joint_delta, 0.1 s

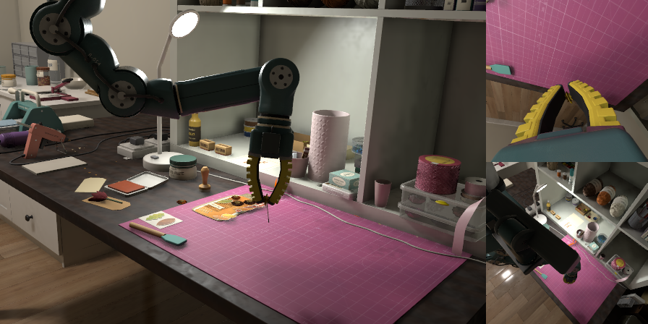R joints -50 -37 69 70 -12 -107 100, 266 154 864, 10 -19 -98, 80 60 -4, 8. Torso joints 492. Base. Camera 842 -511 1197, -67 69 -28, 71 70 4

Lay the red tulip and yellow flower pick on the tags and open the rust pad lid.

R500498500501500500500501 B472499500
